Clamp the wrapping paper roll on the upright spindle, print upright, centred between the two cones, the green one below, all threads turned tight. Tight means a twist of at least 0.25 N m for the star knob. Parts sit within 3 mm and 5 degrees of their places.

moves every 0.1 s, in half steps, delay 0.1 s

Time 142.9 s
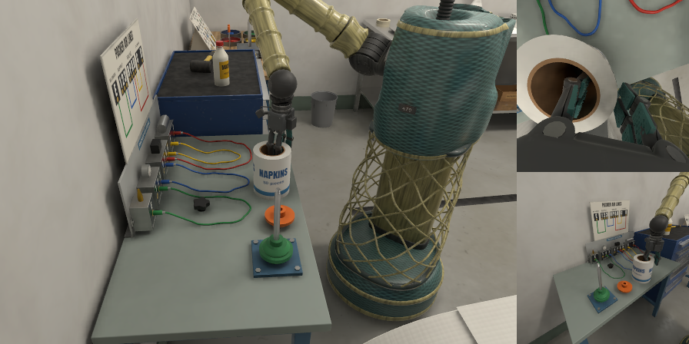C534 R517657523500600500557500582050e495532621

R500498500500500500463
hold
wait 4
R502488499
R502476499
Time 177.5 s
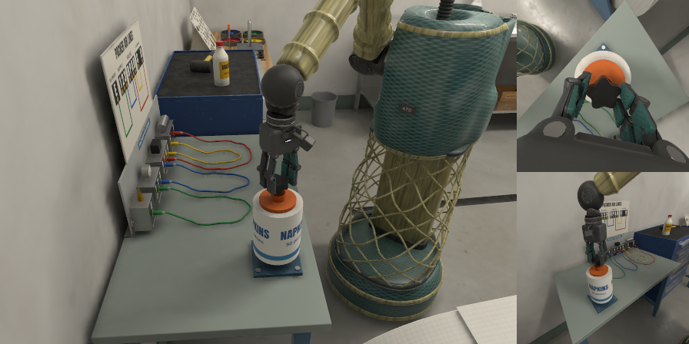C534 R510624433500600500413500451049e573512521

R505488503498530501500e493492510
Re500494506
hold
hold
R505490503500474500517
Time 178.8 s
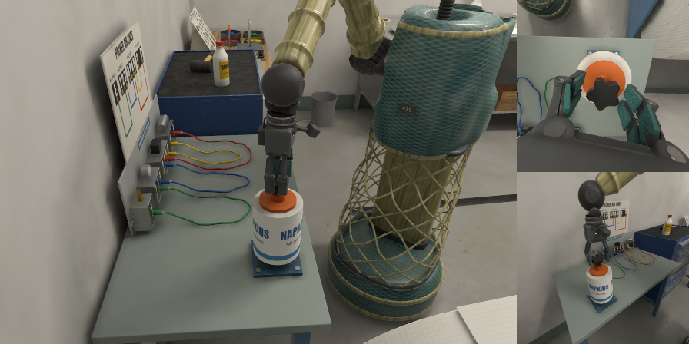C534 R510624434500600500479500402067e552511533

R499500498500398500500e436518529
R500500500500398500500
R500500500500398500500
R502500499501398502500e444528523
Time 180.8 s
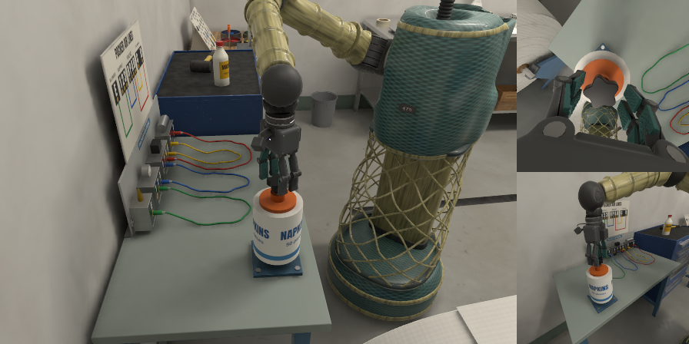C534 R510624434500600500446500584067e504543552

R499500498501418502460
R500498500500452500460e490516501
R502500501500492500460
R499500502500534500490
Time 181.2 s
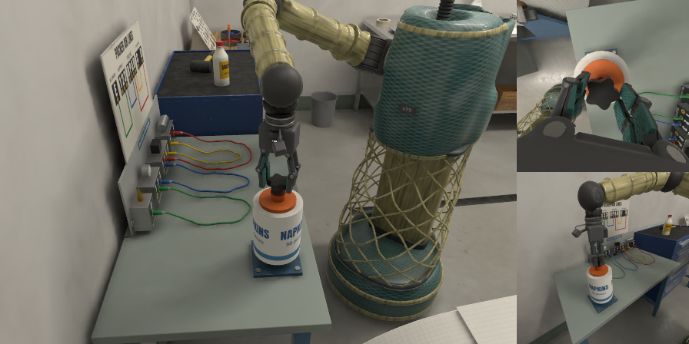C534 R510624433500600500405500532052e501548552

R501500502500566500490
R501500504500588500490e514476498
R501500504500600500500
R501500504500602500500
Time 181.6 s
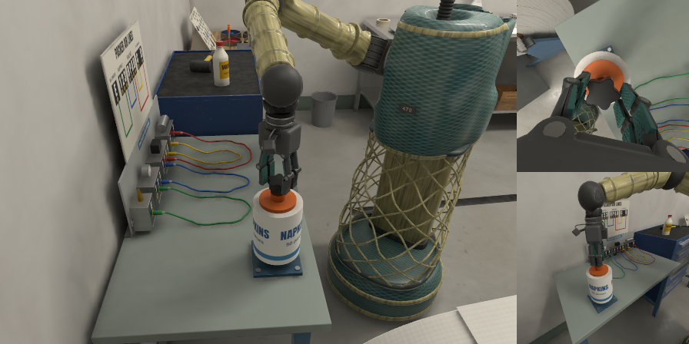C534 R510624434500600499426500568052e503544552

R501500504500604500500e522470496
R501500504502604499500
R501500504501604498500
R504500505499604498500e529464492
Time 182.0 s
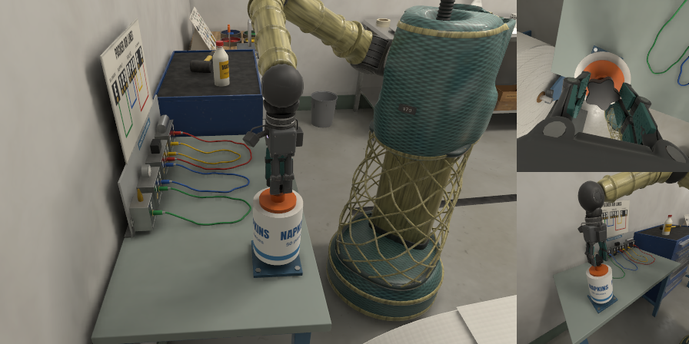C534 R510624434500600500494500600052e508538551

R504500505500604500500
R505500503502604499500e534466488
R505500503502604499500
R505500503502604499500
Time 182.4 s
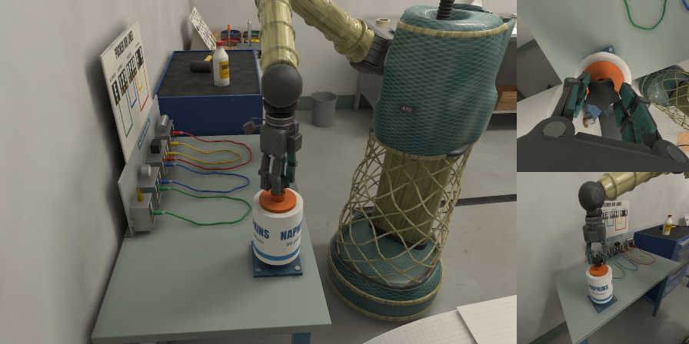C534 R510624434500600499558501581050e515530549

R504500501501604498500e541468484
R504500501501604498500
R504500501499604498500
R502500499499604498500e546472480
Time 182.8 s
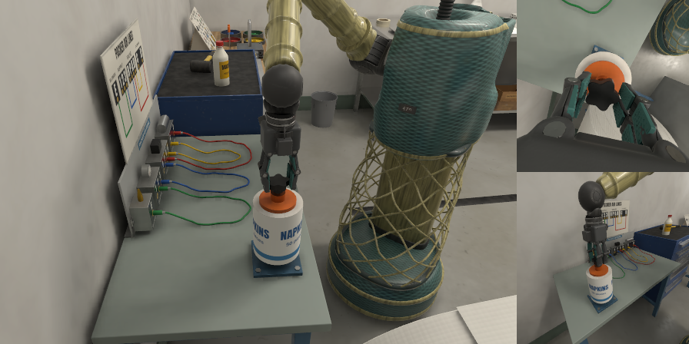C534 R510624434500600499599500517050e524522545

R502500499501604498500
R502500499499604498500
R502500499500604500500e551478477
R500498500500602500500
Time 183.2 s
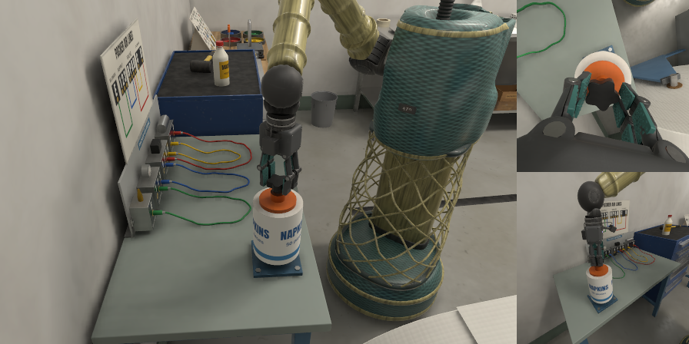C534 R510624433500600500576500435050e536516540

R500498500499602498500
R500498500500602500500
R498498501498600501500
R498498501499602502500e559490472
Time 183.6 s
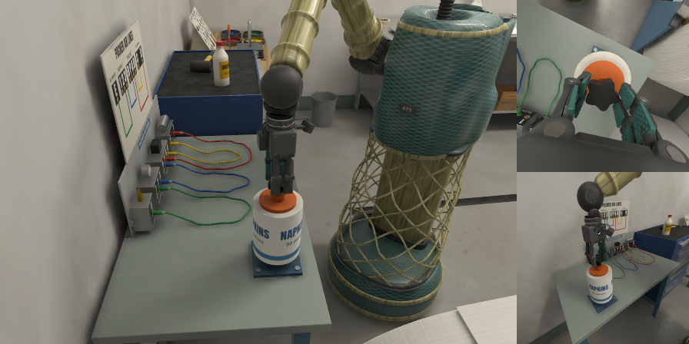C534 R510624433501600500508500400050e547513534

R498498501501602502500
R499498502501600502500
R499498502501598502490
R499498502501592502500
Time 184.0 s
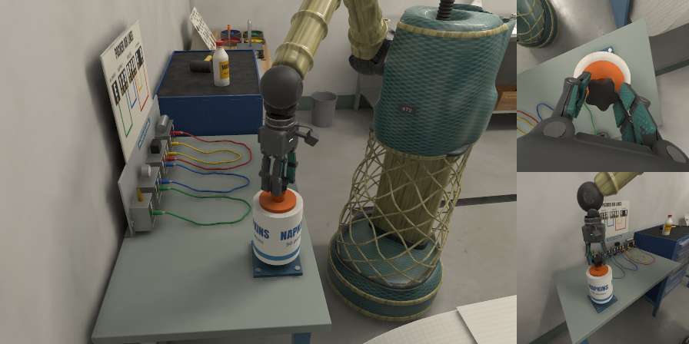C534 R510624433501600500436500423050e560511528

R499498504501576502500
R499498504501544502500
hold
R499498504501502502500
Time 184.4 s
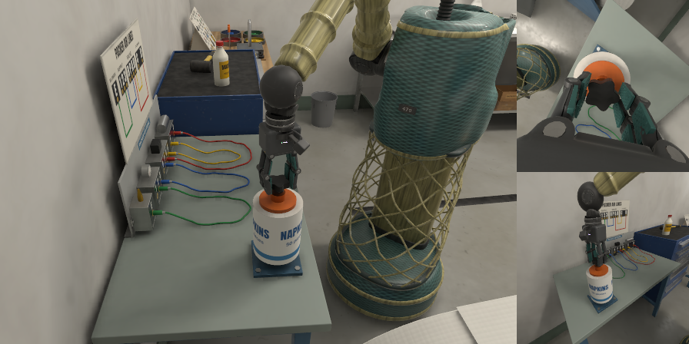C534 R510624433501600500405500468050e570512522

hold
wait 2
R501498502500500500500
hold
hold
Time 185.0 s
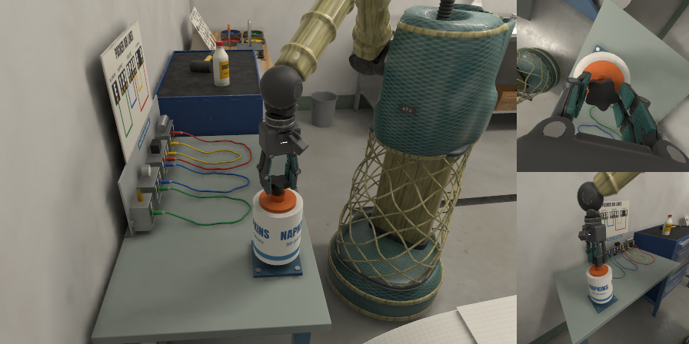C534 R510624433501600500405501470050e570512522

hold
R500500500500500500500
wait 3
R501498502501472502517
R499498504501442502500
R501498502500420500500
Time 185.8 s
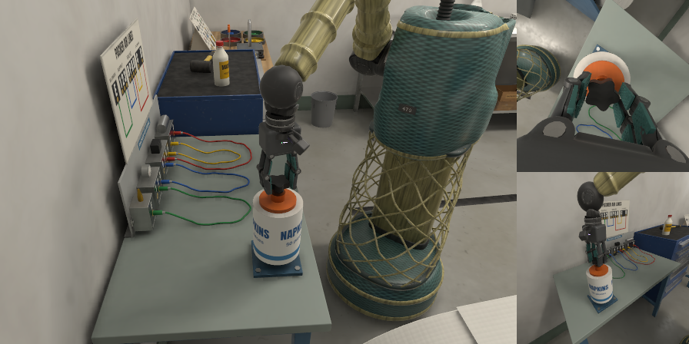C534 R510624433501600500405500468050e570512522

R500498500500406500500
R502500499500400500500e437500533
R502500499500400500500
R500500500500398500500
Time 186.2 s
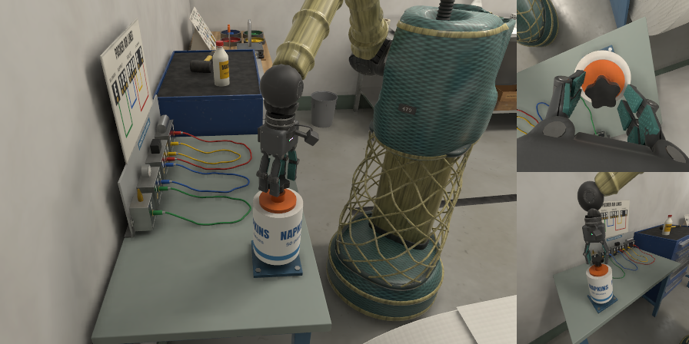C534 R510624433500600500444500417067e558511529

R502500499500398500500e436510531
R502500501500398500500
R501500502500398500500
R501500502500398500500e441522528
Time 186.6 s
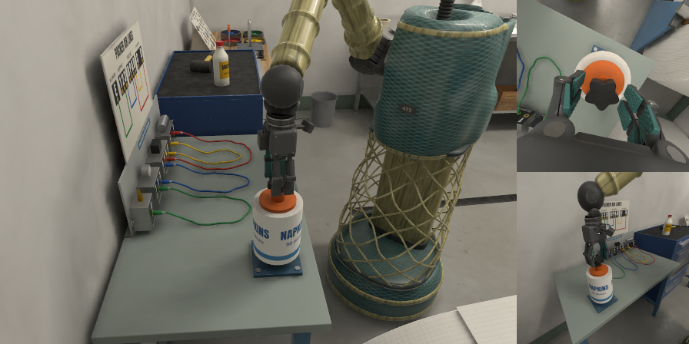C534 R510624433500600500518500402067e545513536

R500500500501400502500
R500500500501398502500e443526525
R502500499500398500500
R501500502500400500500
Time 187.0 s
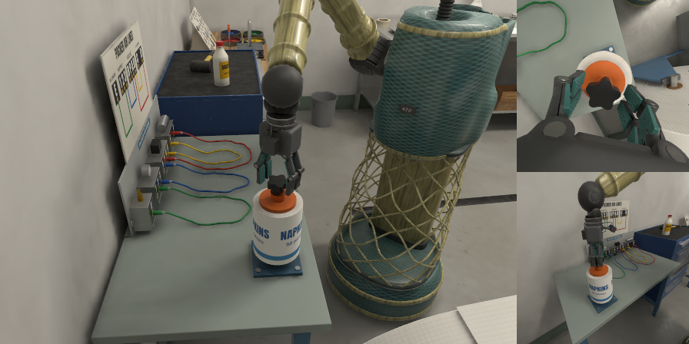C534 R510624434500600500582500443067e532518542

R500500500500398500500
R502500499502398499500e451536517
R500500500502398499500
R498502501500398500500
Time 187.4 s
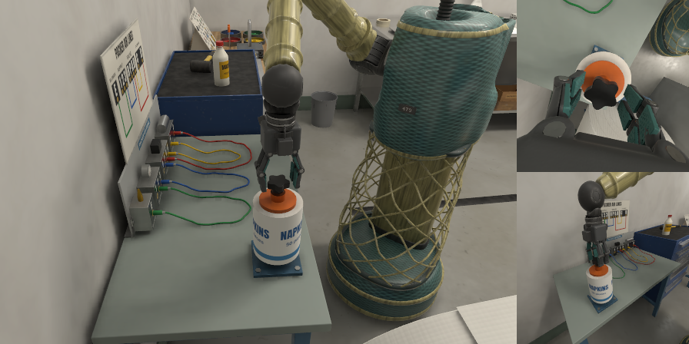C534 R510624434500600500596500528067e521525546

R500500500500398500500e460536514
R504500499500398500500
R502502499500398500500
R501500498500398500500e469536509
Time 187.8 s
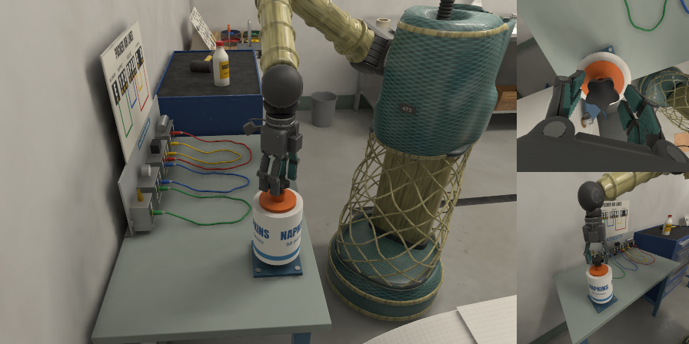C534 R510624434500600500548500588067e513532549

R502500499500398500500
R502500499500398500500
R502500499500398500500e475532507
R502500499500398500500
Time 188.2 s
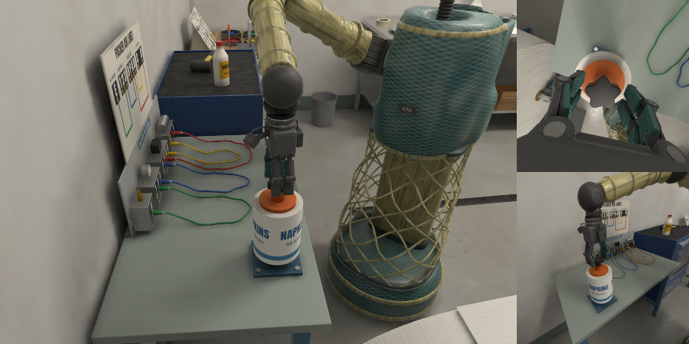C534 R510624433500600500473500596067e507539550

R501500502500400500500e476534505
R502500501500406500500
R502500501500418500460
R502500499500452500460
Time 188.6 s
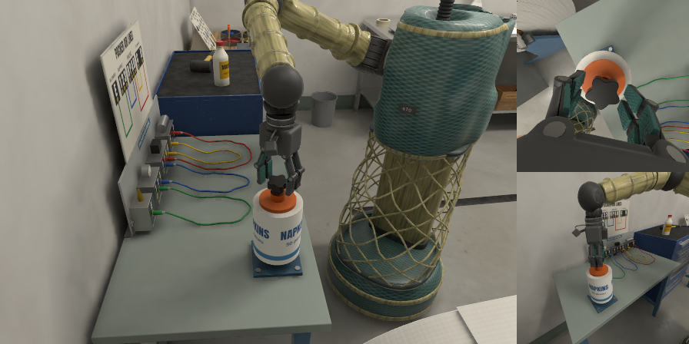C534 R510624434500600500414500551067e502546552

R502500499500492500460
R504500499500534500460e503496497
R501500498500566500490
R501500498500586500490
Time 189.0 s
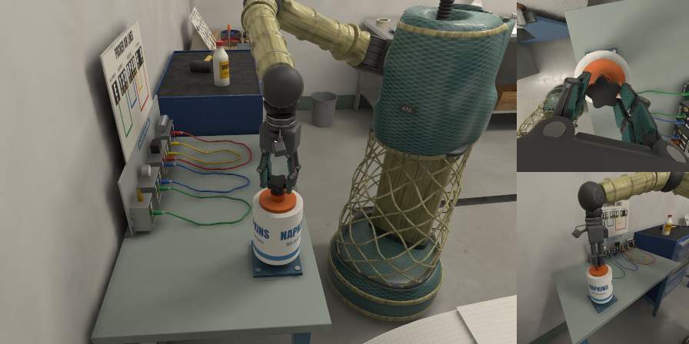C534 R510624434500600500407500536050e501547552

R501500498500598500490e519474494
R499500498500602500500
R499500498500602500500
R498500499498604501500e523468493
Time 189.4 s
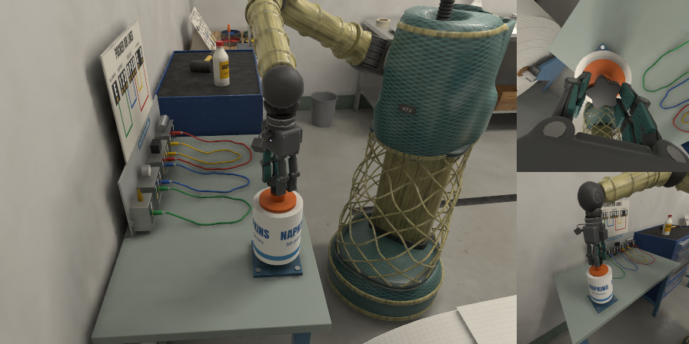C534 R511624433500600500449500586050e506541551

R498500499498602501500
R496500499500602500500
R496500501500602500500e529466492
R496500501501602502500
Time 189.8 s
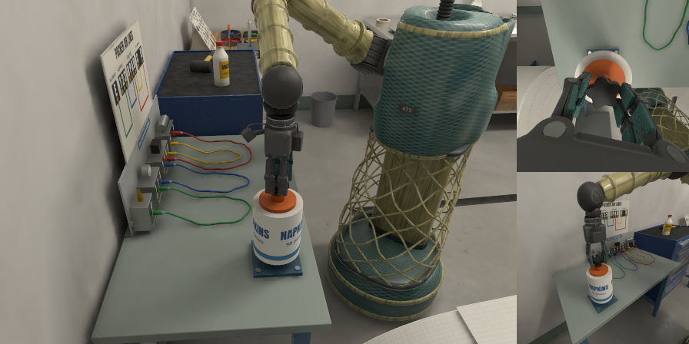C534 R511624433501600500534499594050e511534549

R497500503501602502500e535466490
R497500503501602502500
R497500505501602502500
R498500507502600501500
